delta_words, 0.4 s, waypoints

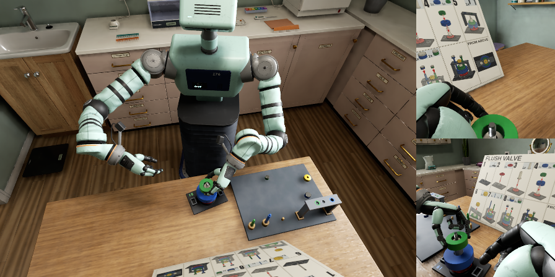R -160 604 391, 62 67 41, 56 0 -83, 18, tips 12 18 104, 13 60 105, 5 37 63. L 3 673 355, -66 75 5, 6 -2 100, 29, tips 13 -10 104, 13 -65 105, 5 -38 52. Base. Camera 772, 1 77 64, 100 -1 0

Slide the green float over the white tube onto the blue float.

R right 0 open 1t500500500i500500500m500500499 L right 1 down 23 close 15t502478496i502521495m500500500 B500500500
